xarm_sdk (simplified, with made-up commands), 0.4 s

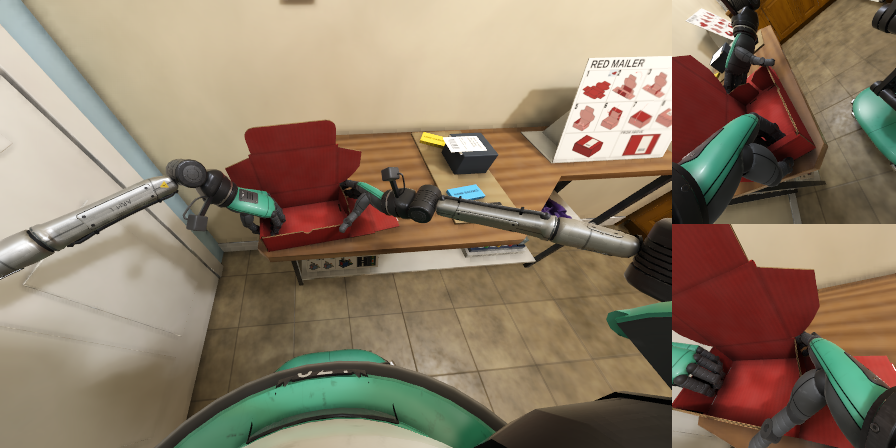R 488 -52 871, -6 82 -57, 100 2 -9, 96, tips 24 -34 110, 20 125 111, 4 125 113, -13 120 113, -29 116 93. L 448 136 849, -1 5 -100, -14 99 5, 11, tips 15 -37 122, 21 -62 124, 4 -64 123, -12 -65 121, -28 -65 109. Base. Head -6 49. Camera 112 -8 1327, 58 -6 -81, -10 -100 1
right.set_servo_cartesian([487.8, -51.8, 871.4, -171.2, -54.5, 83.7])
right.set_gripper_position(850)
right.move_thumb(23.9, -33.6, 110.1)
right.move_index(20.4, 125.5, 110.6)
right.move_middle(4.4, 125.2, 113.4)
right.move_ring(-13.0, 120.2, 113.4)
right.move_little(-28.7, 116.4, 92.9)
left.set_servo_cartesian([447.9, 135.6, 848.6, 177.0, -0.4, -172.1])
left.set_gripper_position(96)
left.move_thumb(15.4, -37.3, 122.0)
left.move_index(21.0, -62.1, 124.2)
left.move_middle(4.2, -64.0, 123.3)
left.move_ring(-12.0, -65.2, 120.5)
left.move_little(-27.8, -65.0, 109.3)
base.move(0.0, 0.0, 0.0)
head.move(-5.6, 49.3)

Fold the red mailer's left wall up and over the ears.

right.set_servo_cartesian([489.0, -53.2, 863.4, -172.8, -54.6, 84.7])
right.move_thumb(14.9, -29.4, 112.0)
right.move_index(20.6, 124.4, 111.6)
right.move_middle(4.4, 122.8, 114.1)
right.move_ring(-12.7, 119.5, 113.8)
left.set_servo_cartesian([449.1, 136.5, 848.2, 176.9, -0.4, -172.2])
left.set_gripper_position(0)
left.move_thumb(18.0, -60.6, 112.5)
left.move_index(20.3, -42.1, 117.2)
left.move_middle(4.2, -56.9, 122.4)
left.move_ring(-11.8, -62.3, 120.4)
left.move_little(-27.8, -60.9, 109.3)
